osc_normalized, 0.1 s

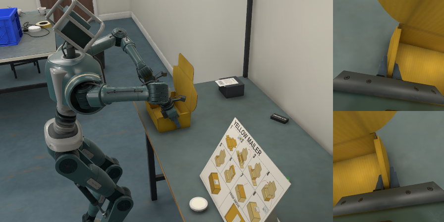R 474 -150 29, 37 -2 -93, -4 -100 0, 9. L 482 95 35, 43 -2 -90, -4 -100 1, 9. Base. Camera -85 -1726 1090, 26 82 -51, 94 -33 -4

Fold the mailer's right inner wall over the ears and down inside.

[0.004, -0.001, -0.002, -0.005, -0.005, 0.008, 0.60, 0.000, 0.000, 0.000, 0.000, 0.000, 0.000, 0.99, 0.000, 0.000, 0.000]
